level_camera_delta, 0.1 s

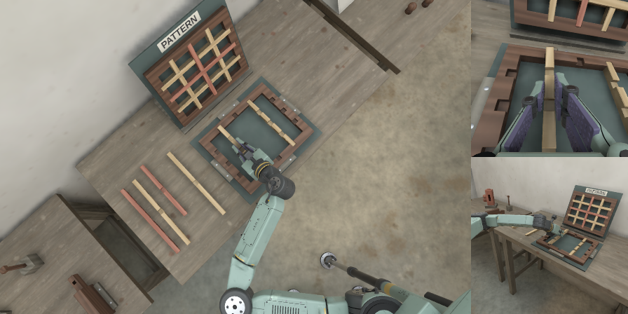R 15 1107 261, -50 58 64, 70 -16 69, 15. Base. Camera 1162, 0 98 20, 100 0 0

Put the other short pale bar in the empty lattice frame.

R501505500501500498485 B500500500
